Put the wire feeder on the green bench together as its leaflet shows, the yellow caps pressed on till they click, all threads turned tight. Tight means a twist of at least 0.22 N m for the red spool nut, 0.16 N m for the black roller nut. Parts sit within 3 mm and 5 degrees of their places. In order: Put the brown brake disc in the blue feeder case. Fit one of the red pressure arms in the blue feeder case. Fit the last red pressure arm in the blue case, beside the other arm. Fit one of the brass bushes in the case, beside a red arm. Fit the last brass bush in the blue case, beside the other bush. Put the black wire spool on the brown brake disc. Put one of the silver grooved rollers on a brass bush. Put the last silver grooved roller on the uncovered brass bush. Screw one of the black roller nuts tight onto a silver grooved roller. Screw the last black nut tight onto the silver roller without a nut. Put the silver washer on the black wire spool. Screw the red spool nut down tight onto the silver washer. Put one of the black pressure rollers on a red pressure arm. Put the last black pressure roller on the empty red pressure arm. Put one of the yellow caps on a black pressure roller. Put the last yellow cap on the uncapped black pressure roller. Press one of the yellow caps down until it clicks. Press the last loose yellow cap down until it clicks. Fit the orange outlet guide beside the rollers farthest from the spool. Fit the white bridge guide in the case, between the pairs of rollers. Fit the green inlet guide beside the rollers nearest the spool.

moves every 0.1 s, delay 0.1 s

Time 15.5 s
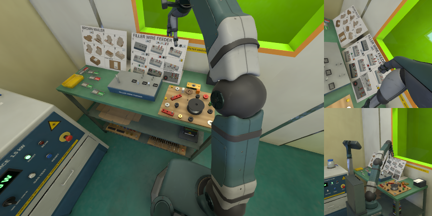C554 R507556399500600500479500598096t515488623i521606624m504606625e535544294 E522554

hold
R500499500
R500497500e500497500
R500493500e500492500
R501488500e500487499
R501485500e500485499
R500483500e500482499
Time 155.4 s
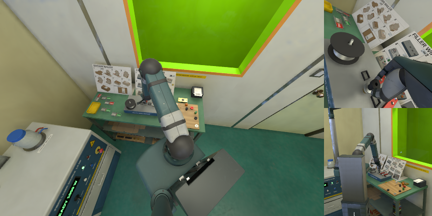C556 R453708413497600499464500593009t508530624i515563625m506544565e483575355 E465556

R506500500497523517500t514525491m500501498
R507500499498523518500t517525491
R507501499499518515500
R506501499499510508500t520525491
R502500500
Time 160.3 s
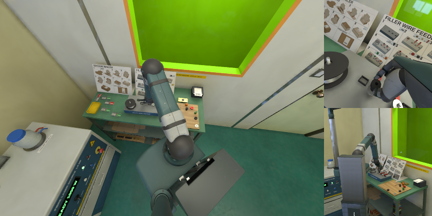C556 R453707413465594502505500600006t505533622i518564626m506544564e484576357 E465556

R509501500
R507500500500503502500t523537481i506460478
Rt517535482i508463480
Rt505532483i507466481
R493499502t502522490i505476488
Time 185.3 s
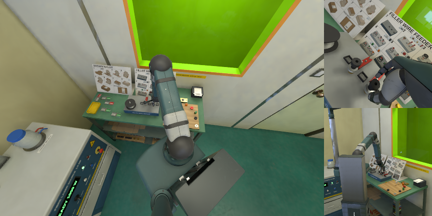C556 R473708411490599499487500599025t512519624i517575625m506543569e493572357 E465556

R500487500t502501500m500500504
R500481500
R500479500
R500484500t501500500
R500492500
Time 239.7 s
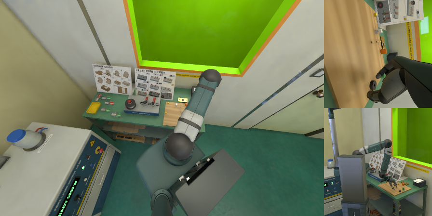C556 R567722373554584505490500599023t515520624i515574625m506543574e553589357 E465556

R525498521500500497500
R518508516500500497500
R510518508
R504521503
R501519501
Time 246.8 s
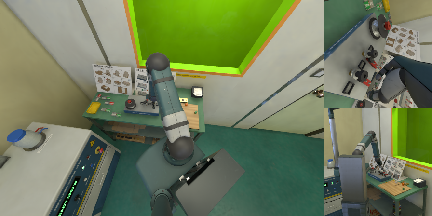C556 R478698413539582542415515550021t514521625i515572625m507543573e492564352 E465556

R540522452497517508500
R541526451497517508500
R539528453497517508500
R535531459498516507500
R523534474499511504500
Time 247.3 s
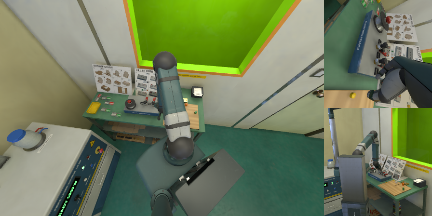C556 R496709388536589526432506573021t514521625i515572625m506543574e499572359 E465556

R511534489
R503523498
R501509500500500500500
R500501500
hold
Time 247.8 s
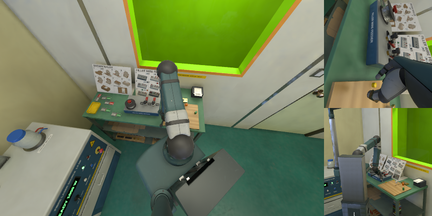C556 R500721383536590524437505577021t514521625i515572625m506543574e501583364 E465556

R500500502t501505500i500495500
R503498511500501500500t501510498i501492498m500500499
R506499521500502500500t501504500i500496500m500501500
R508506530499503500500t501510498i501491498m500500499
R508516533500504500500t500498501i499501501m500500501
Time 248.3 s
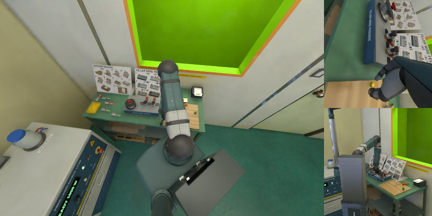C556 R502721389536590523438505578012t515528624i516567625m506544574e503583365 E465556

R506522522
R503523509500501500500t499495501
R500515501
hold
hold
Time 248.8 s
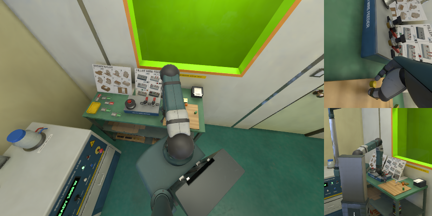C556 R504729396537590521440505580013t515526625i515566625m506543574e504591367 E465556

R500501500i500501500
Rt500507500i500496500
hold
Ri500496500
Rt500506500i501494500
Rt500505500i501494500
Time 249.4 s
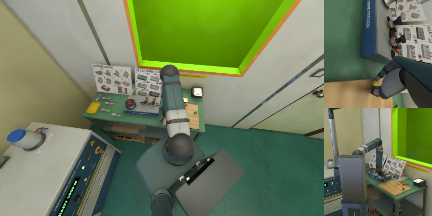C556 R504729396537590522440505580007t515532625i515565626m506543574e504591367 E465556

Rt500505500i501493500
Rt500502499i500496499
Rt500505498i501492498m500500499
R501500499t501507497i502490496m500500497
R501487499t501508498
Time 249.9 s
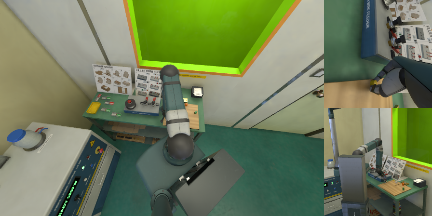C556 R504729397537590522440505580003t515536625i515563626m506543574e504590367 E465556

R501472499t501507498i501492498m500500497
R500459500t500506499i500495499m500500497
R498453501500499500500m500500497
R490452505499497500500m500500497
R479455510499495499500t501507498
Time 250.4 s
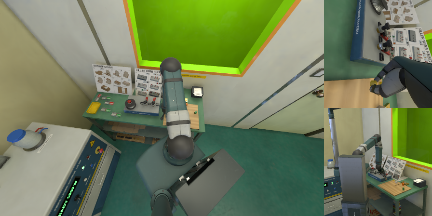C556 R503712396537590522440505580002t515535625i515562626m506544569e504571359 E465556

R466465517499491499500i501494499
R455474522499489499500
R449480525498488498500t501506498
R446481526498488498500
R445482525498488498500
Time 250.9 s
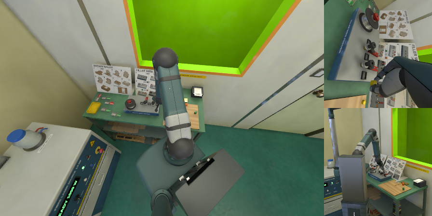C556 R486698405535590525428508569002t515536625i515562626m506544568e496562351 E465556

R444483524499489499500
R444487524499490499500
R448495523499491499500
R462515517499493499500i501493498
R478534509t502507498m500500499
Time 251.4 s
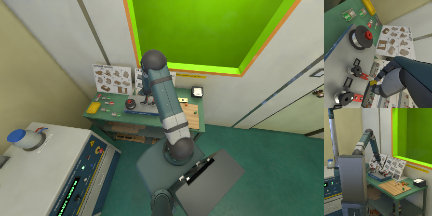C556 R459691419533590529417512554002t515536625i515562626m506544568e486563349 E465556

R491542502t502508498i501492497
R497537499m500501498
R499522498t501508498m500501498
R499508499t501507498i501493498
Rt500505499i500495499
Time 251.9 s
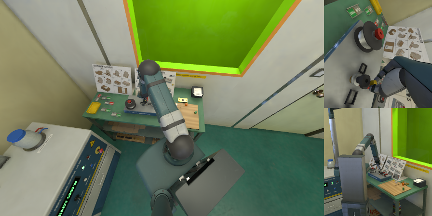C556 R453707421532590530415513552002t516535625i515561626m506545566e480577355 E465556

Rm500499501
R500501500m500499502
R501504500t501506498
R503507500
R503510500
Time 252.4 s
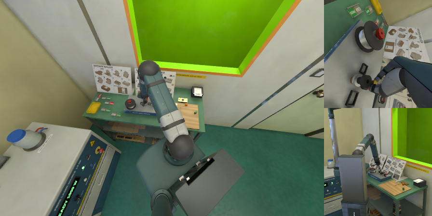C556 R454708421532590530415513552002t516535625i515562626m506544567e480578356 E465556

R501510500
R500506500
hold
hold
Rt500503499i500497499
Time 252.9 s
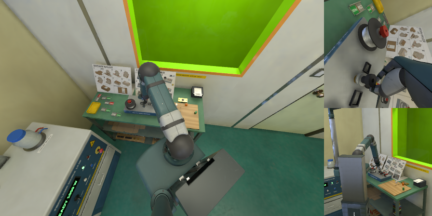C556 R454711421532590530416513552002t516535625i515562626m506544567e480580357 E465556

Rt500499500i500499500
Rt500498500i500502500
Rt501496500i500504500
Rt501496500i500505500
Ri499503500
